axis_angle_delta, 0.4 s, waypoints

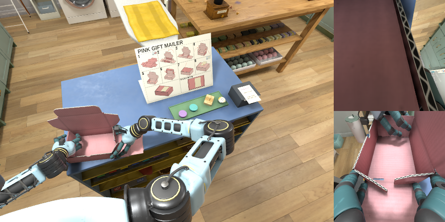R 424 -86 828, 7 76 -65, 100 -9 1, 112, tips 19 -68 130, 19 84 120, -19 61 132, -19 -59 133. L 492 108 841, 77 -3 -64, 15 98 13, 22, tips 19 18 130, 19 -19 131, -19 -26 132, -19 29 131. Base. Camera 26 -212 1627, 53 -17 -83, -27 -96 2

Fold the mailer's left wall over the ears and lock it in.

right position: -0.2 -0.1 -0.5; rotation: -0.31 0.39 0.87 1.1; thumb: 0.0 0.7 0.3; index: 0.0 -0.9 0.5; middle: 0.0 -0.6 0.2; ring: 0.0 0.4 0.2
left position: 0.1 0.0 -0.1; rotation: 0.95 -0.12 0.28 0.1; gripper: 0.4; thumb: -0.1 -0.6 0.1; index: 0.0 1.4 -0.3; middle: 0.0 1.6 -0.4; ring: 0.0 -1.1 0.0
